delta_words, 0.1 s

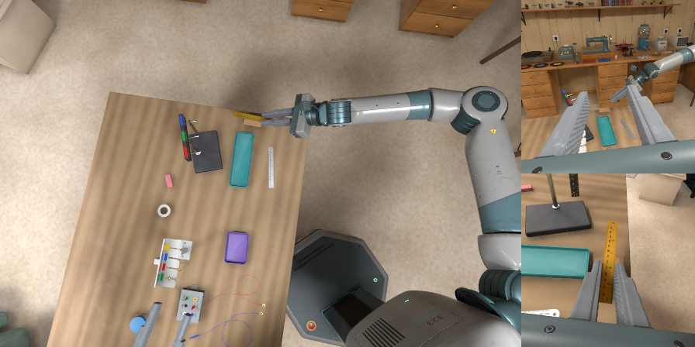R 21 948 338, -80 59 13, 19 4 98, 17. L -170 598 -179, 31 16 94, 95 -11 -30, 52. Camera 1036, 0 99 16, 100 0 0

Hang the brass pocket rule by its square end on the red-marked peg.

R right 8 up 60 near 36 tipnear 7 ccw 2 tipleft 3 close 17 L right 20 up 43 near 11 tipnear 3 cw 5 tipright 5
